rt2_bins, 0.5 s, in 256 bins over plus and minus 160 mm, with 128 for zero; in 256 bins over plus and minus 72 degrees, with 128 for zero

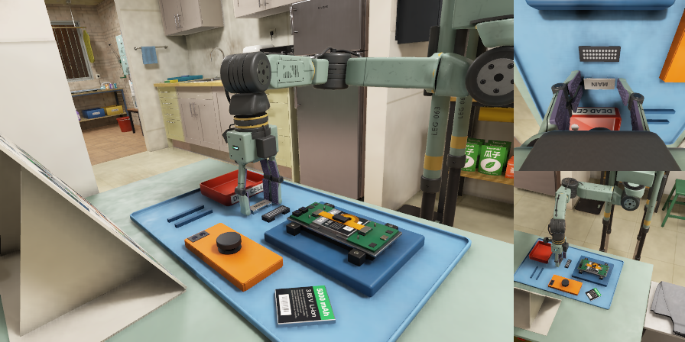R 633 -306 23, 0 0 -100, 100 -8 0, 60. Base. Camera 1028 107 290, -65 -68 -34, -70 71 -9

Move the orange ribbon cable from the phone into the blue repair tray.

0 131 156 170 128 128 99 185 128 128 128
